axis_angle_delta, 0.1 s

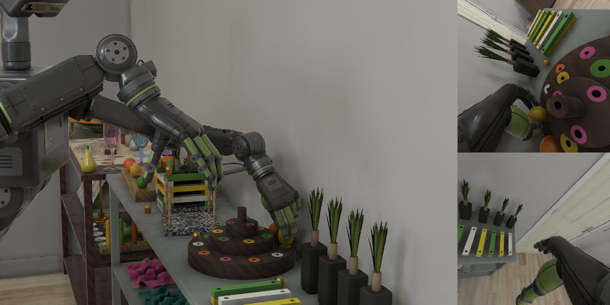R 432 -454 317, 0 0 -100, 98 -22 0, 96, tips 15 -12 123, 21 106 124, 4 106 125, -13 107 122, -28 104 102. L 634 31 77, 32 17 -93, -38 92 4, 28, tips 15 -26 124, 24 -68 125, 7 -69 125, -10 -43 56, -22 -42 51. Base. Camera 532 -1556 580, -2 98 -19, 100 2 1

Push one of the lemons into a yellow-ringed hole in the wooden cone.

right position: 0.0 0.0 0.0; rotation: -0.66 -0.74 0.10 0.1
left position: 0.0 0.0 -0.6; rotation: 0.97 -0.14 -0.21 0.1; gripper: 1.2; thumb: 0.3 -2.6 -0.9; index: -0.2 1.3 -0.4; middle: 0.0 1.1 -0.4; ring: 0.0 0.0 0.0; little: 0.1 0.1 0.0
base: 0.0 0.0 0.0
